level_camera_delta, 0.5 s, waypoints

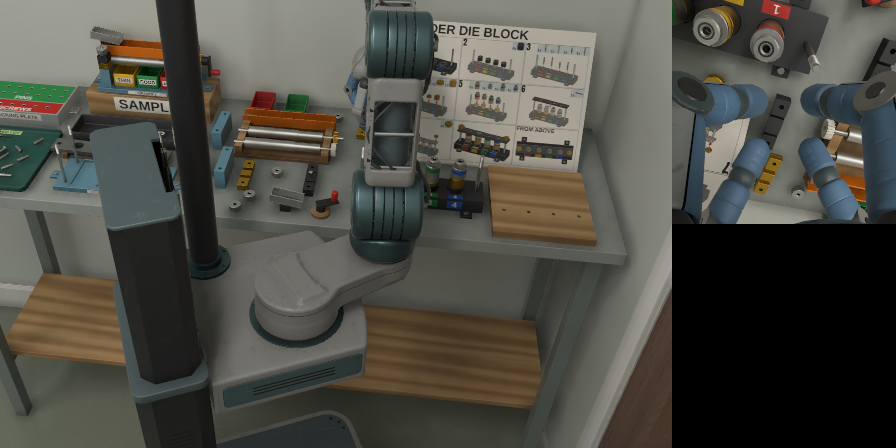R 102 799 1257, -1 100 0, -82 -1 58, 39, tips 0 -29 157, 29 0 158, 0 29 158, -29 0 157. Base. Camera 963, 2 65 76, 100 -3 0

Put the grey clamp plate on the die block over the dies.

R500500500500500500501t500499500i501500500m500501500r500500500 B437492655
